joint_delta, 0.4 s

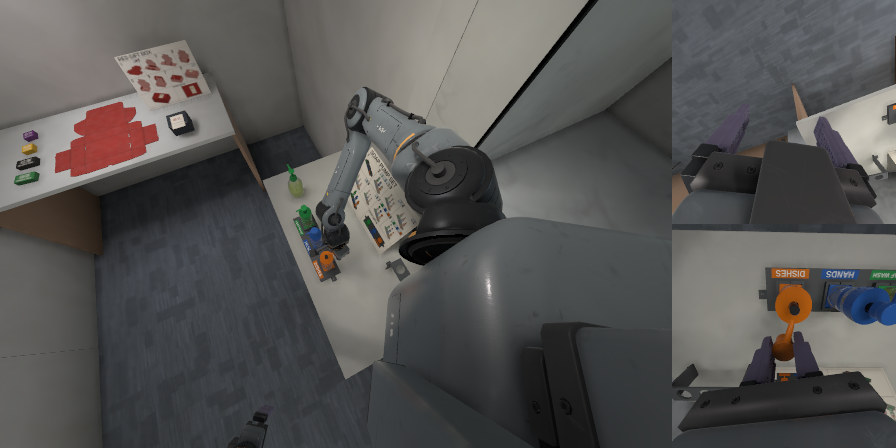R joints 51 63 -115 112 -35 -36 -102, 214 -315 200, 0 0 -100, 74 -68 0, 28. L joints -20 2 -3 122 3 -103 1, 315 235 314, 0 0 -100, 0 -100 0, 94. Torso joints 761. Base. Head -80 66. Camera 170 -58 1071, 7 -40 -91, -98 -18 0

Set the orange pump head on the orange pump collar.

R550488511469448550399492 E501500
